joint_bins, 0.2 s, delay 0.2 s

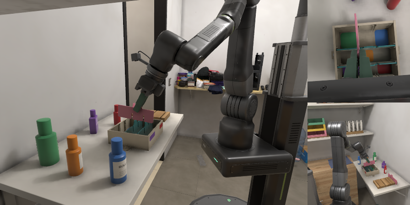R joints -34 17 103 -33 49 79, 504 123 117, 43 -21 -88, -43 -90 0, 2. Torso joints 371. Camera 518 708 284, -11 -96 -25, -99 11 0

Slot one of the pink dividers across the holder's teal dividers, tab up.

128 131 132 125 123 132 1 128
